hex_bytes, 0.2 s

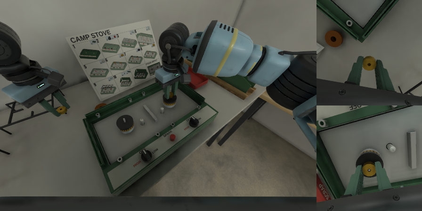R 49 343 362, 2 100 1, -81 2 -58, 25. L -319 306 251, 1 100 0, -44 1 -90, 25. Base. Head 0 49. Camera 1319, 0 76 65, 100 0 0

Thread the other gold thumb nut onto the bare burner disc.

800800800800800800FFFAA46F77B28068067B5FFF800800800800800
